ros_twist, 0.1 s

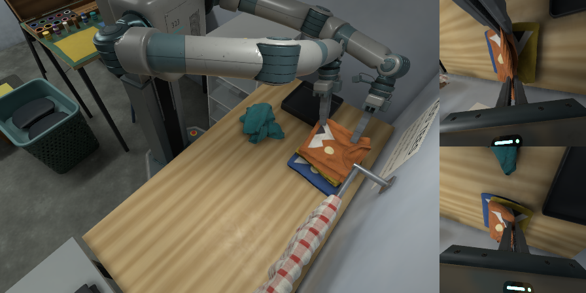R 658 108 915, 32 -29 -90, 21 95 -23, 7. L 781 82 915, 5 -50 -86, 18 85 -49, 8. Base. Camera 625 -614 1608, -30 49 -82, 86 51 0

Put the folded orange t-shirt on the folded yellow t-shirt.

right_twist: {linear: {x: 0.003, y: 0.023, z: -0.082}, angular: {x: 0.00, y: 0.00, z: -0.08}}
right_gripper: {position: 0.005}
left_twist: {linear: {x: 0.002, y: 0.022, z: -0.080}, angular: {x: -0.09, y: 0.00, z: -0.02}}
left_gripper: {position: 0.005}
cmd_vel: {linear: {x: 0.000, y: 0.000}, angular: {z: 0.00}}
